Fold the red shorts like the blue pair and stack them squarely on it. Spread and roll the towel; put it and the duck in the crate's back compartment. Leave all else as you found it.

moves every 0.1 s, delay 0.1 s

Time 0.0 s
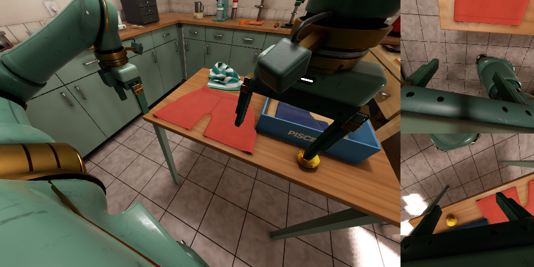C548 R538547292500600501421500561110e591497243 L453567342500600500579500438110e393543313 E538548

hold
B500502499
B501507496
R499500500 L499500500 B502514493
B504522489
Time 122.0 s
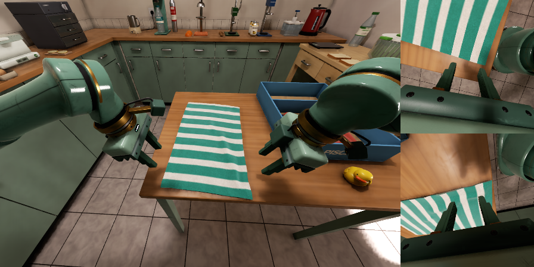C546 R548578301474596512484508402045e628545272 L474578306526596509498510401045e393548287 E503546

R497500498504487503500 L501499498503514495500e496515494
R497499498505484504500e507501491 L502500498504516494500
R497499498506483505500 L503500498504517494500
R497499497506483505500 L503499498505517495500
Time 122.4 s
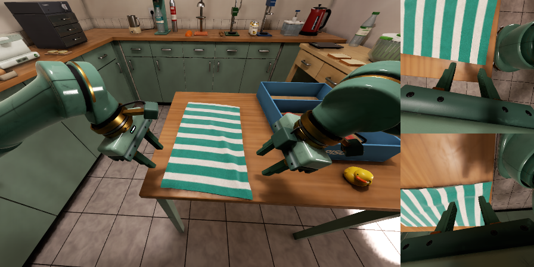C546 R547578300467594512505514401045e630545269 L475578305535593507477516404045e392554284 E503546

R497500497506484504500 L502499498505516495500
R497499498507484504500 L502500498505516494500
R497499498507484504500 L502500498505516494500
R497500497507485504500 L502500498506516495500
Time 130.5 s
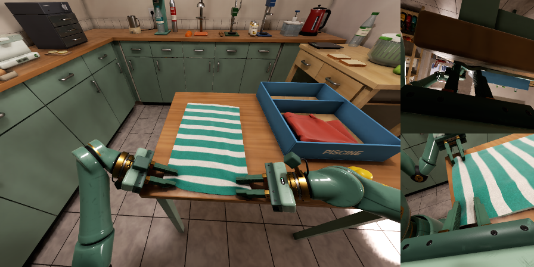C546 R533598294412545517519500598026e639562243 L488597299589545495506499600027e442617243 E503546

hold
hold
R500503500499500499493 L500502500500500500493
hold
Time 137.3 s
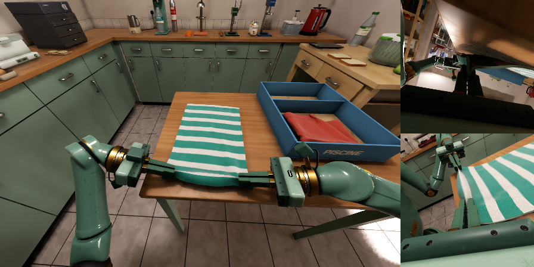C546 R533588295407531518524514596004e640561240 L488586300595531494501515599004e440616247 E503546

R500486503495502507500 L500487504494498494500
R499486503492503507500 L500487504491497495500e503499505
R499486504488503507500 L500487504487497496500e500498506
R500486505486503508500 L500486504484497496500e497498507
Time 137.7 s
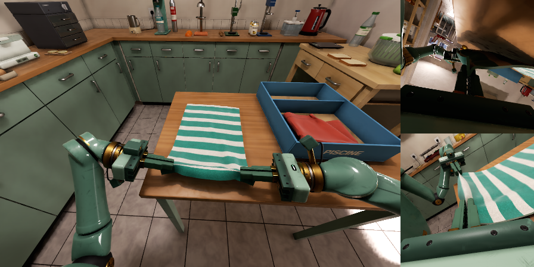C546 R533582297405524519525528593004e640561240 L488581302597524495498528596004e440616249 E503546

R500487505486503508500 L500486505484497496500
R500487505485503508500 L500487505484497496500
R500486506485503507500 L500487506484497496500
R500486507486503507500 L500487507485497496500
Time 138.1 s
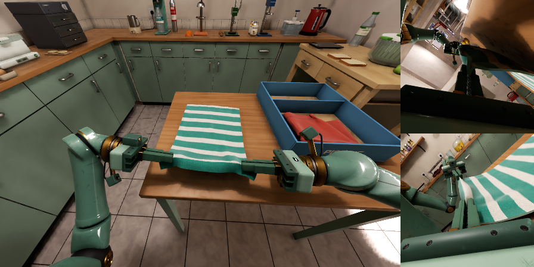C546 R533576299403517519525550583004e640561241 L488575304598517494497550586004e438615253 E503546

R500487507486503508500e499498505 L500487507485497496500
R500487508485502508500e499499505 L500487508484498496500
R500487508486502507500 L500487508484498496500
R500487509486502507500 L500487509484498496500
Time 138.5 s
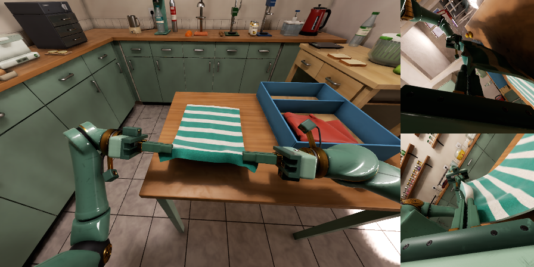C546 R533571303402511519521568570004e639561243 L488570308599510494497569573004e436613256 E503546

R501487509486501508500 L500487509484499496500
R501487510485501508500 L500487510484499496500
R500487510485501508500 L501487510484499496500e500497510
R500487510486501507500 L500487510484499496500e501496511
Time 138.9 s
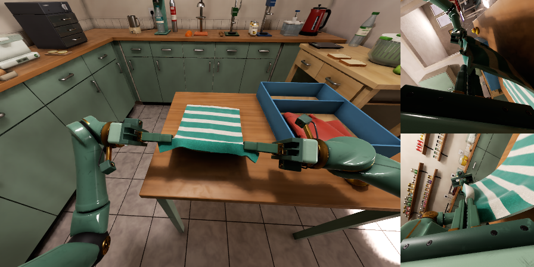C546 R533565307402504519514584553004e638562245 L488564312600504494500584554004e435611260 E503546

R501488509484500507500 L500488510483500497500
R500492506477500508500 L500493506477500499500
R500497502470500508500 L500497501469500500500
R500499499466500507500 L500499499465500501500
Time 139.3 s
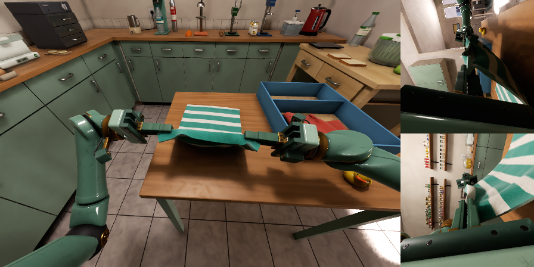C546 R533562310402499519504597523004e638562247 L488561315600500494501597523004e431610262 E503546

R500500499465500506500 L500499499465501502500e483497499
R499500499465500506500 L500499499465501502500
R500499500465500507500 L500499499464500502500
R500499499465500507500 L500500499465500502500
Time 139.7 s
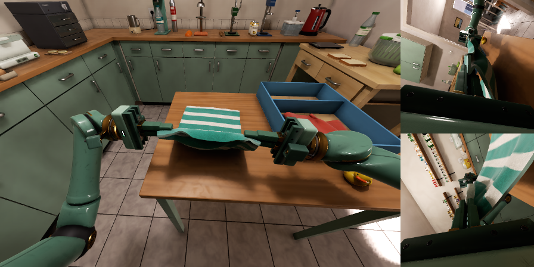C546 R533562310402500520494596472004e639559248 L488561315600500494498596471004e423608262 E503546

R500499499465500507500 L499500499465501502500
R500500500466499507500 L500499500464501501500e484493499
R500500500465499507500 L500499500464500502500
R500500499465500507500 L500500499465500502500
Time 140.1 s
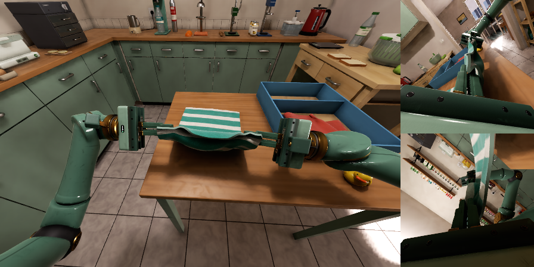C546 R533562310402500519486569429004e639556249 L488561315600500495496569427004e416605262 E503546

R500499499465500507500 L500499499465501502500
R500499499465500507500 L500499499465501502500
R500500500465499506500 L500499499464501502500
R500500499465499506500 L500499499464501502500e485491500
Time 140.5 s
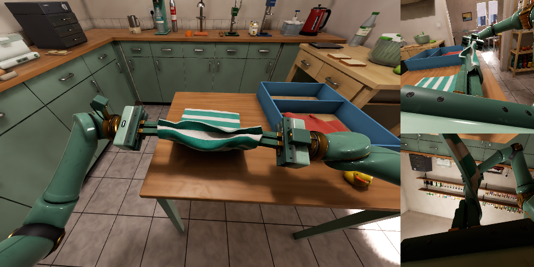C546 R533562310402500519481523405004e639553249 L488561315600500494494523403004e407600262 E503546

R500499499465500507500 L500499499465500502500
R500499499465500507500 L500499499465500502500
R500500500468500507500 L500499499467501502500
R500500500480500504500 L499500500479501501500
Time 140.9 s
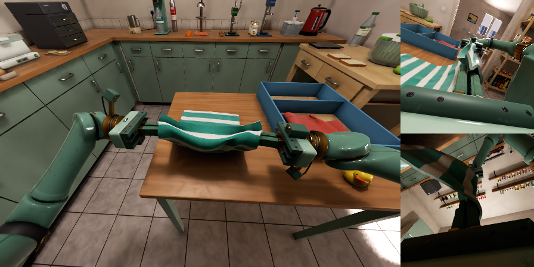C546 R533562310402500519481473406003e639551250 L488561315600500494495472404004e401596262 E503546

R500500499492500501500
R500499499 L500499499
L500499499500500500500
hold
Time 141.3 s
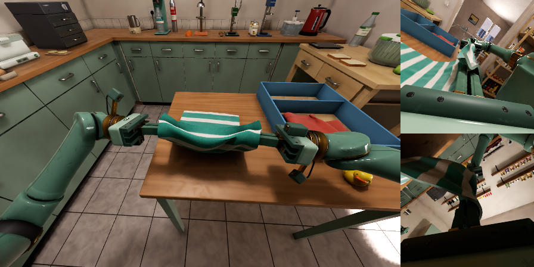C546 R533562310402501519481466408003e639551250 L488561315600500494495466406004e400595262 E503546

hold
hold
R500499499493500502500 L500499499492500500500
R501500499485500503500 L499499499485500501500
R501500499482500504500 L499500499482500501500
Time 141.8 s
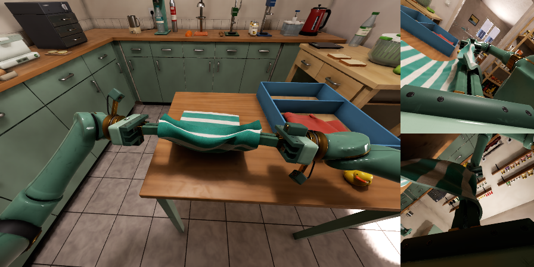C546 R534562310402500520482456412003e639550250 L488561315600500494495456410004e399594262 E503546

R501499500483500504500 L499500499483500501500
R501499500483500504500 L499499500482501501500
R501500499483500503500 L499499500482501501500
R501499499482500503500 L499499499482500501500
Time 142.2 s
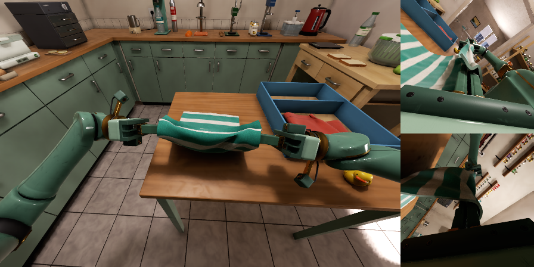C546 R534562310402500520485435426003e640549250 L487561315600500494496434425004e396591263 E503546

R501499499481499504500e500494502 L499499499481500501500
R501499499476499505500 L499499499475501502500
R501500500469500506500 L499500500469501502500
R500500500465500507500 L500499499465501502500
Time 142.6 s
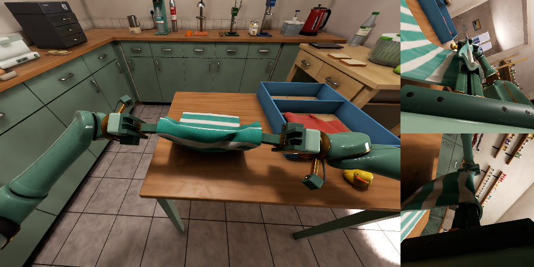C546 R534562310402500519491412453003e640547250 L487561315600500494497412452004e392586263 E503546

R500499499467500507500 L500499499467500502500
R500499499480500504500 L499500499479500502500
R501499499493500501500
hold
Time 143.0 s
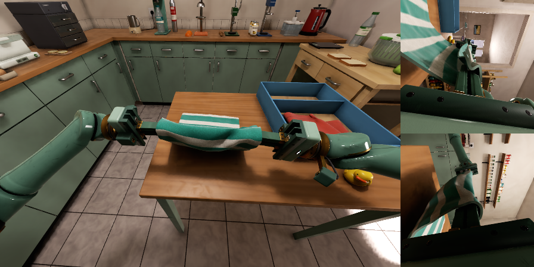C546 R534562310402500519497402483003e640545251 L487561315600500494499401483004e389582264 E503546

L500499500
R500500500
hold
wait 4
Re500495501
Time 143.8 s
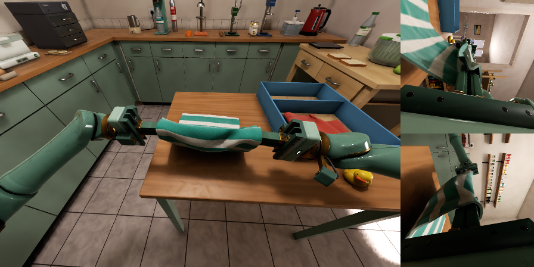C546 R534562310402500519496402482003e640545251 L487561315600500494499402482004e389582264 E503546

Re500491502
Re499490503
Re499490503
R500500499496502501500 L500500499496500500500
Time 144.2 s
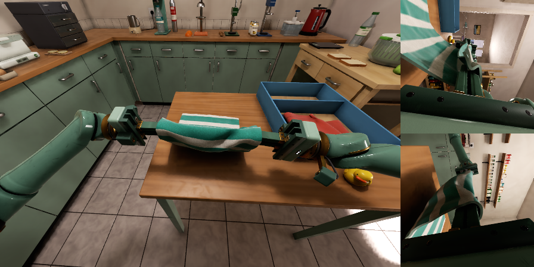C546 R534562310402500519497402482003e639542252 L487561315600500494499402482004e389582264 E503546

R501500499491506502500 L499500499491500500500
R501499499487509503500 L499499499487499501500e500502498
R501499499486510504500 L499499499486499501500
R501499500486510505500 L499499500486499501500
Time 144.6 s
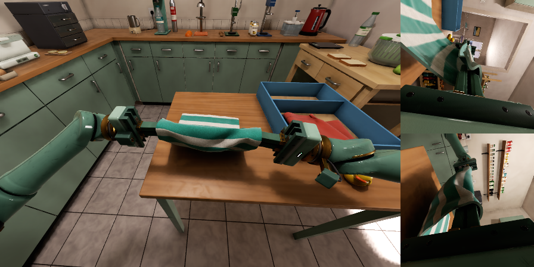C546 R534562310405500530500400499003e641542249 L487561315600500495500400498004e389582263 E503546

R501500500487510505500 L499499500486499501500e498498499
R501500499487510505500 L498499500485499500500
R501499499487510506500 L498500499485499500500e500502497
R501499499488510506500e502515489 L499500499487499501500
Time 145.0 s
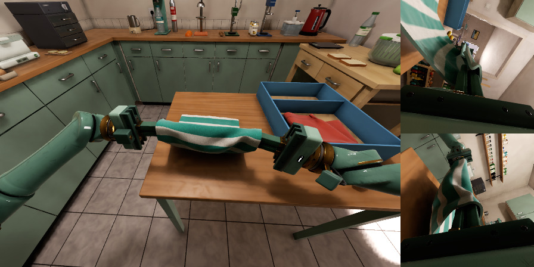C546 R534562310410500543509402517003e642547245 L487561315600500497500402520004e388582262 E503546

R502500499490508505500 L499499499489500501500
R502500499492507505500e500511493 L499499500490500500500
R501500499490506506500e500510494 L499499500488499500500e501502498
R501500500484503510500 L499500500481500501500
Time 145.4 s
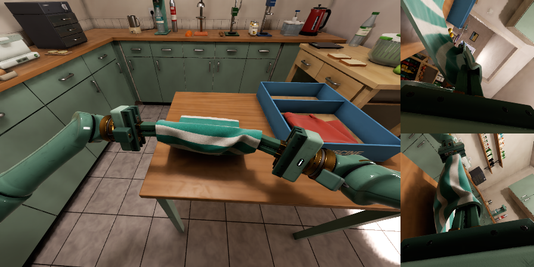C546 R535562310415500552518406530003e642552242 L487561315600500498501407536004e388582262 E503546

R501499500479501513500 L499499500475500501500e500501499
R501499500476501515500 L498499500472500501500
R501499500476501515500 L499499500471500500500e500501499
R502499500476500516500 L499499500471500501500e500501500
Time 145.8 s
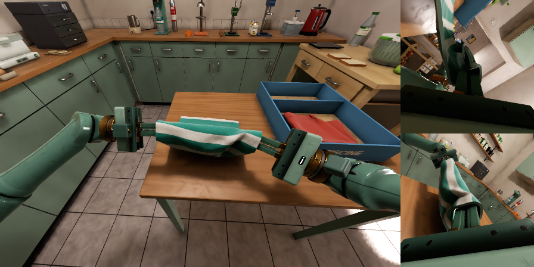C546 R534562310415500553536427558003e642553241 L487561315600500498501427568004e388581262 E503546

R502499500476500516500 L499500500471500501500e501502499
R501499500475501516500 L499499499471501501500
R500499500475501515500 L499499499471501500500e499499500
R501499501476500515500 L499499500471500501500e500500499
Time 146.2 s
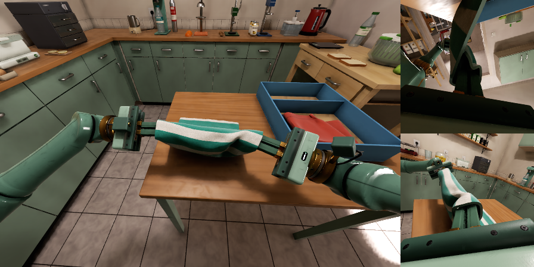C546 R534562310415500553549461578003e641555241 L486561315600500497502461592004e387581262 E503546

R502499501476500516500 L499500500471500501500e500502499
R501499500476501516500 L499499499472500501500e499499500
R500499500476501515500 L499500500472500501500e499500500
R501499500476500515500 L499499500471500501500
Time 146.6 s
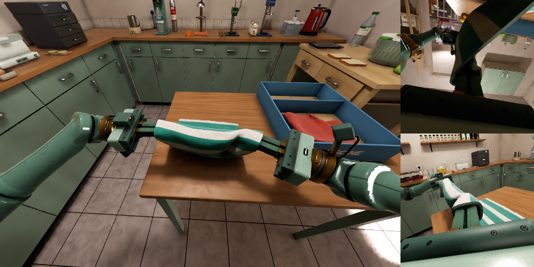C546 R534562309415500553553501585003e641557240 L486561315600500498502502600004e387581262 E503546

R501499500475500516500 L500499500471501501500
R501499500475501516500 L500499499472501501500e495491501
R501499500476501515500 L499499500471500501500
R501500500476500515500 L499499499471500501500
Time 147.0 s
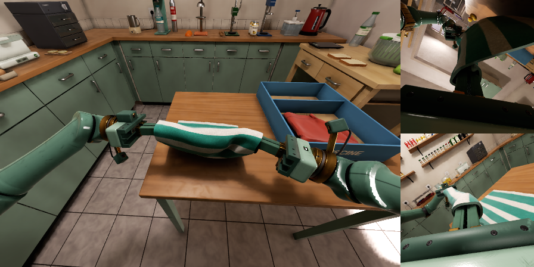C546 R535562310415500553548542577003e641558239 L486561315600500498502543590003e386577263 E503546

R501500500476500515500 L500500499472501501500
R500499500476500515500 L500499499472501501500
R500499499480500513500 L499499499476500501500
R500499499489500507500 L499499499486500501500
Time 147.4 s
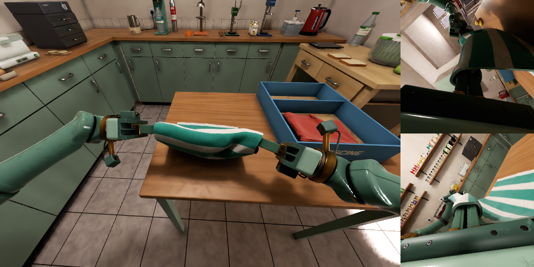C546 R535562310415500553536574557003e641559239 L486561315600500498502574567003e383573264 E503546

R501500499496500502500
R501499500
hold
hold
